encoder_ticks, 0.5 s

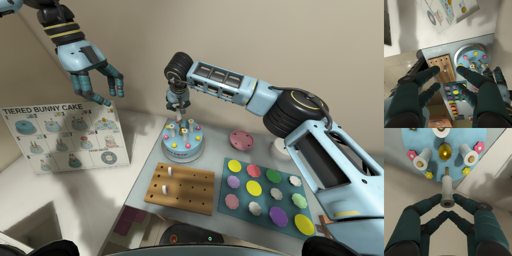R joints 91 5 -83 72 -111 80 142, 587 61 215, 41 13 -90, -26 97 2, 13, tips 19 -16 130, 19 14 131, -19 6 130, -19 -5 130. L joints 145 47 -126 92 -46 96 10, 443 233 362, -8 -16 -98, 89 -46 0, 29, tips 19 23 131, 19 -22 131, -19 -22 131, -19 23 131. Torso joints 681. Base. Camera 132 1 578, 66 -1 -75, -1 -100 0
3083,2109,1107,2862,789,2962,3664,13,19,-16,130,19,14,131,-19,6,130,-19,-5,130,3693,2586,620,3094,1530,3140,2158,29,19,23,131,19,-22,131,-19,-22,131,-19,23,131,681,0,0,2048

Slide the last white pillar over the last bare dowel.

3023,2114,1066,2870,742,2902,3686,0,19,-9,128,19,1,125,-19,-5,125,-19,6,125,3693,2586,620,3094,1530,3140,2158,29,19,23,131,19,-23,132,-19,-23,132,-19,23,131,681,0,0,2048
